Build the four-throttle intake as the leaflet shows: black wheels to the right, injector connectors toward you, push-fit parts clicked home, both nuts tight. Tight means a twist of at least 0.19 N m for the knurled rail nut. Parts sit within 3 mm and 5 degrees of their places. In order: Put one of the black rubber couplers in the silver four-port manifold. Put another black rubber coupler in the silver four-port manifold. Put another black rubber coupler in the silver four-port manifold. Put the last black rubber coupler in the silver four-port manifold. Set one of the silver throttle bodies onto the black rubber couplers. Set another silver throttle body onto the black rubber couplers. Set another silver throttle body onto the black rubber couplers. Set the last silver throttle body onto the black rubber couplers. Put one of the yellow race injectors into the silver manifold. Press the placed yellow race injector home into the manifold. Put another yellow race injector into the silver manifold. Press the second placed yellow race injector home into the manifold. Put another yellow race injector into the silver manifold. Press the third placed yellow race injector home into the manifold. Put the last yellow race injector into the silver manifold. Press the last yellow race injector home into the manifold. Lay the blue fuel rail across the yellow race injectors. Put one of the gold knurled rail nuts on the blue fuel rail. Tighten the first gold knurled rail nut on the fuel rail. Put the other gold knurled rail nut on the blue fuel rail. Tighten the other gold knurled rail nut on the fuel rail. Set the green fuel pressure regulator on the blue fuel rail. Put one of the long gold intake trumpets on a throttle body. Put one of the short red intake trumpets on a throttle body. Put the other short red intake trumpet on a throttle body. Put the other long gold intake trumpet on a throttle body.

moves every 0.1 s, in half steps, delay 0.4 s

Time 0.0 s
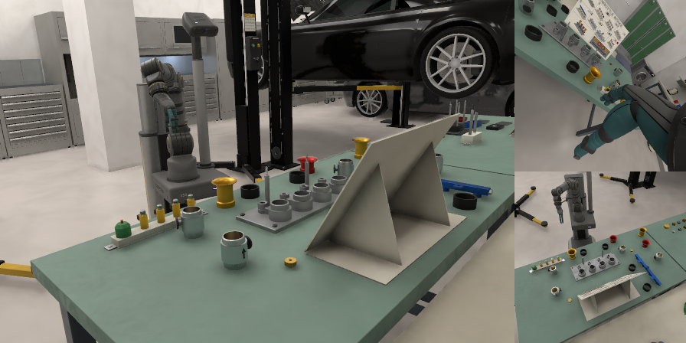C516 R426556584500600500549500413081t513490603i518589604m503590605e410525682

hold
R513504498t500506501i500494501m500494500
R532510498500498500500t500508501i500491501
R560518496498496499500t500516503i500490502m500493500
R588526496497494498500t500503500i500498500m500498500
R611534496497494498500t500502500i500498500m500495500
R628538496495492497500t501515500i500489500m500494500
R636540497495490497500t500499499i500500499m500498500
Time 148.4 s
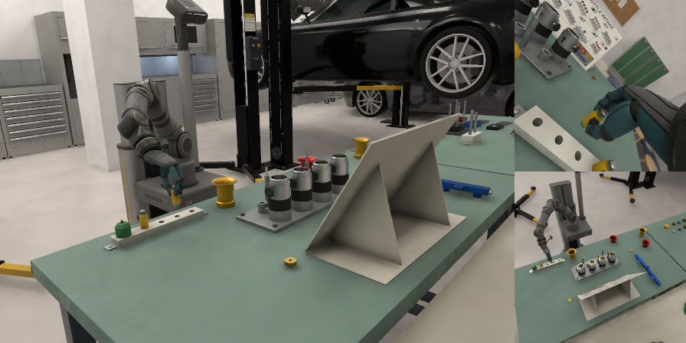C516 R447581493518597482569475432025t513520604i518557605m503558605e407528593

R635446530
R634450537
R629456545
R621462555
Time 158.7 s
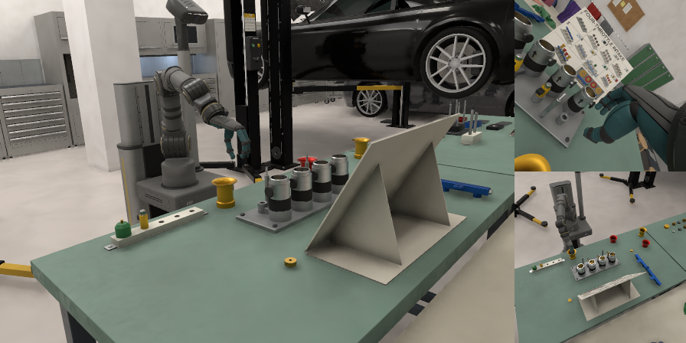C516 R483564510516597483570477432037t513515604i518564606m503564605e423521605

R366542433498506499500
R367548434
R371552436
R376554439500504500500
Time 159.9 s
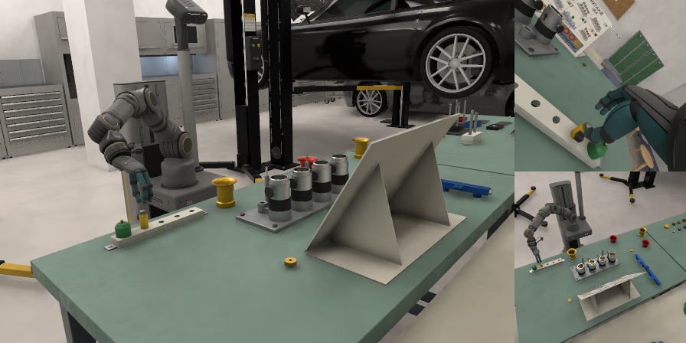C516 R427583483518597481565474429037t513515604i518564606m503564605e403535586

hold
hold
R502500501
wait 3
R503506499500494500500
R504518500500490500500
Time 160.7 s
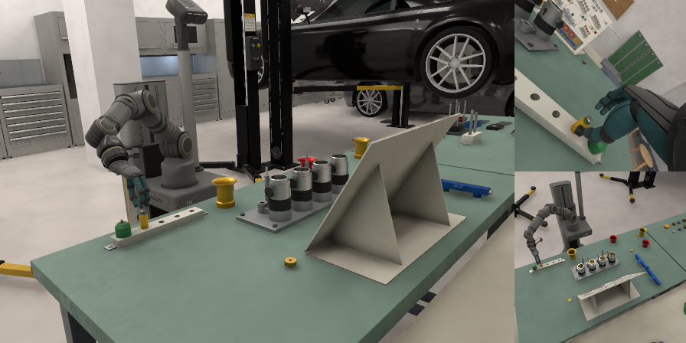C516 R426585482518597481565474429037t513515604i518564606m503564605e402537585

R503536499502490501500
R503548499t500503500i500496500m500497500
R501544498t500505500i500494500m500494500
R502532501500498500500
Rt500504500i500494500m500494500
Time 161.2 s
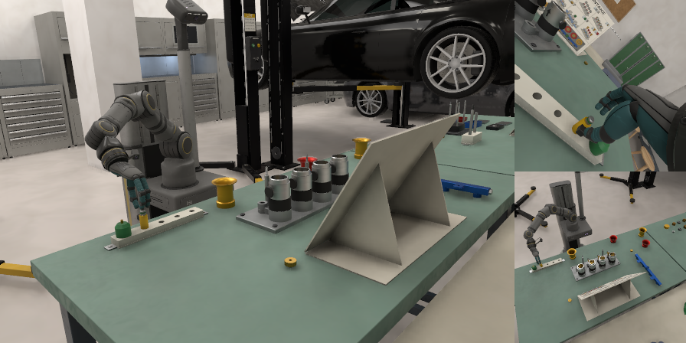C516 R426586482518597481567474431037t513515604i518564606m503564605e402537585

Rt500499500i500499500m500494500
Rt500501500i500498500m500499500
R501502498t500506499i500496499m501499499
Rt501511498i500493498m501499499
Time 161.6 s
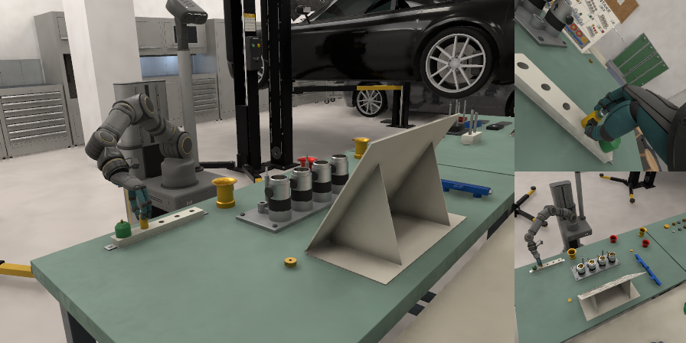C516 R426592482518597482569474432029t513518604i518560606m503559606e401540583

Rt501508499i500495499
Rt501509499i499495499m500497499
hold
hold
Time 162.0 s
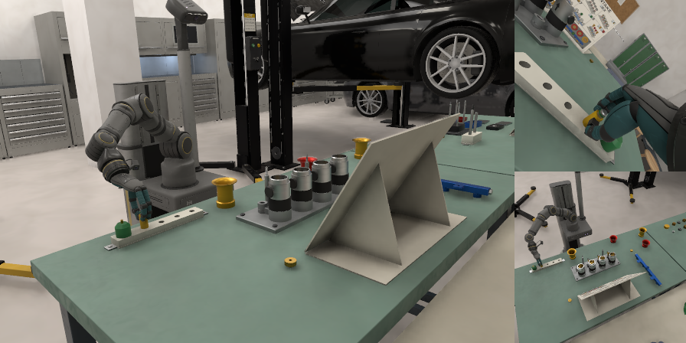C516 R426593482518597482569474432026t513519604i518557606m503557606e401540583

hold
R503480499
R506462501
R522452506
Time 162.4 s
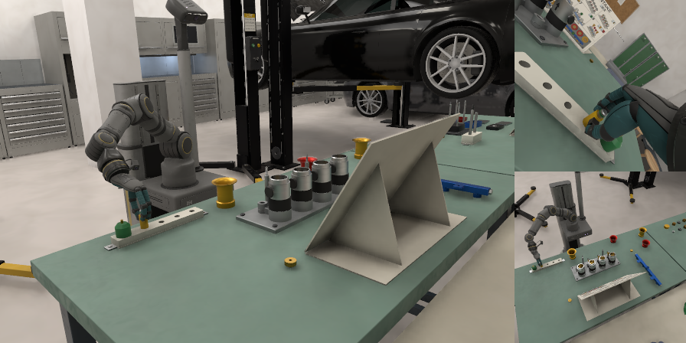C516 R426593482518597482569474432025t513519605i518557606m503557605e401540583

R543456514
R572466524
R601474534
R625480541
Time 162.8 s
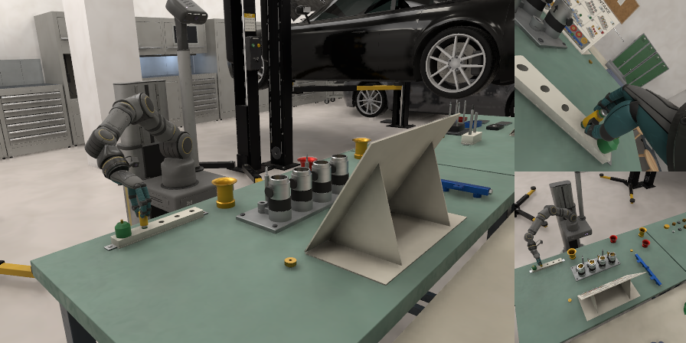C516 R427590482518597482569474432025t513519605i517557606m503557605e401540583

R638484546
R643484549i500494498
R645486550t500510497
R645486550t500511497i500493498m500497499
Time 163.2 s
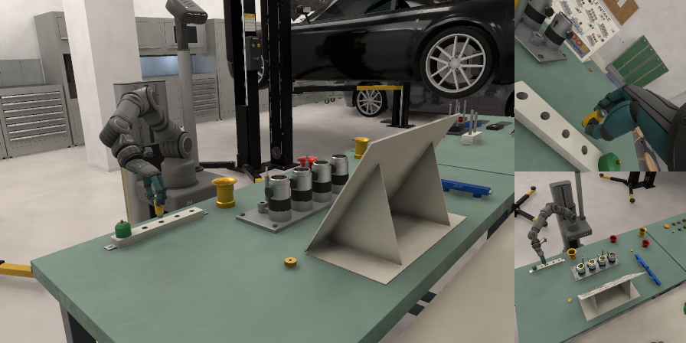C516 R438585486518597482569474432025t513519605i517557606m503557605e405535587

R646486548
R647486549m500496499
R646484548
R638490546
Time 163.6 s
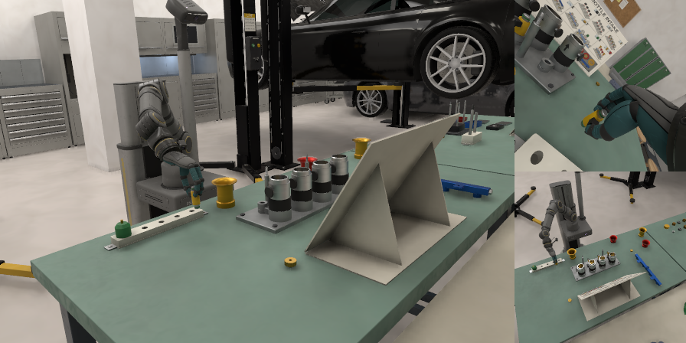C516 R460583493518597482569475432025t513520605i518557605m503557605e413529591

R624494542
R596508533
R567518523
R539518513
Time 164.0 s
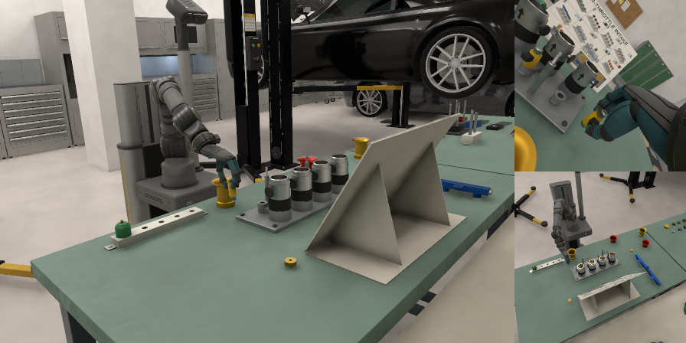C516 R483581501518597482569475432025t513520604i518557605m503557605e422526595

hold
hold
hold
hold
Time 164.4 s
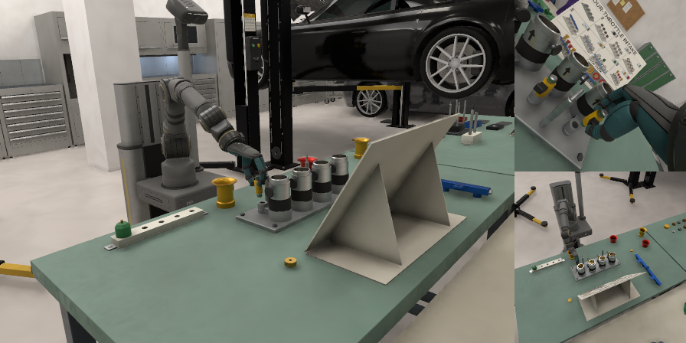C516 R497582506518597482569475432025t513520604i518557605m503556605e430527596

hold
R501504498502496504500
R501508498505492507500
R499512497504492509500
R499514497503494506500
R500512500
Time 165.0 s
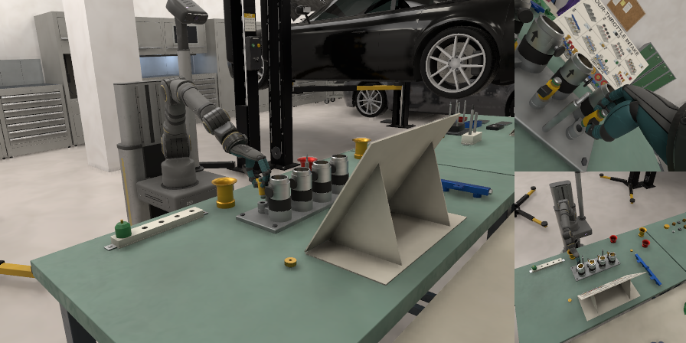C516 R500583507518597482569475432025t513520604i518557605m503556605e431527595

R500512500
R500512500
R500512500
R500514500
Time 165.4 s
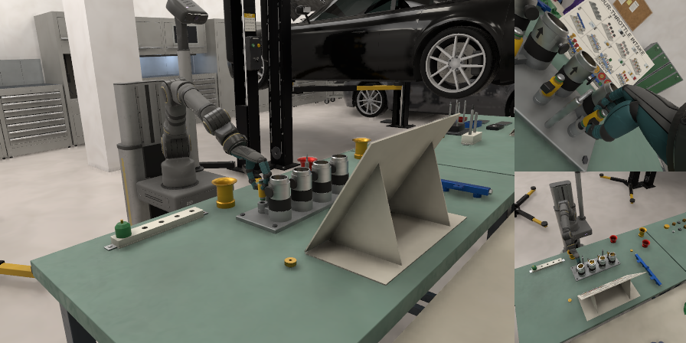C516 R500585506515598485572479434025t513520604i518557605m503556605e432528594

R500512500
R500510500
hold
hold
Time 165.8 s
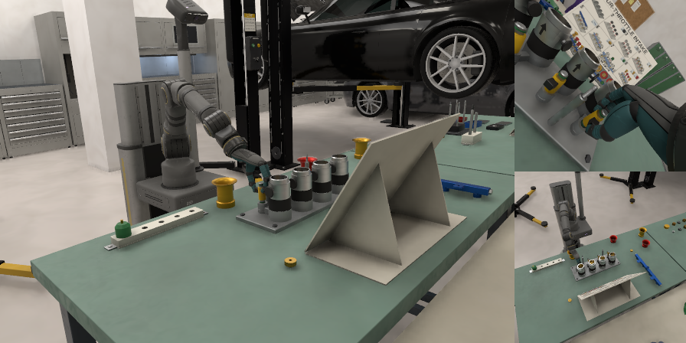C516 R500587506515598485573479435025t513520604i518557605m503556605e432529593

hold
Rt500507498i500495499m500498499
R499500497t500502500i500499500m500499500
R499498497t500499500i500501500m500501500
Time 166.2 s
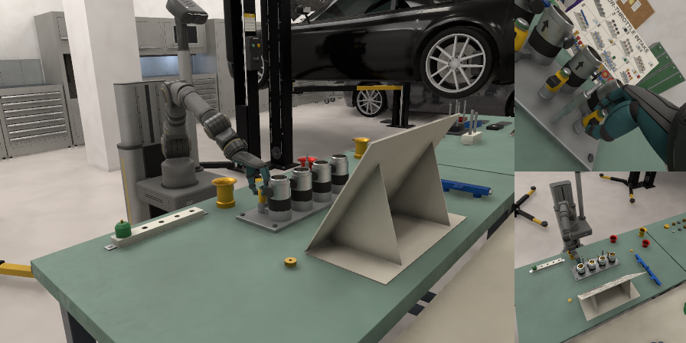C516 R500588506515598485573479435025t513520604i518557605m503556605e432529593

R498496499t500498500i500502500m500502500
R500488500t500498500i500502500m500502500
R500476500t500498500i500503500m500503500
R497466501t500496500i500504500m500506500
R491462504t500497500i500504500
R480470507
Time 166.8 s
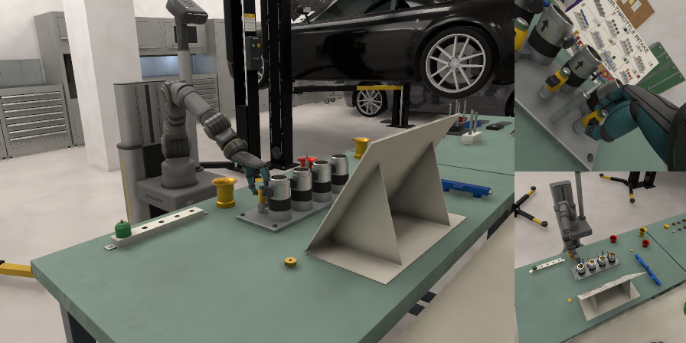C516 R499588506515598485573479435028t513518604i518559605m503558606e432529593

R472482509
R475490506m501500500
hold
hold
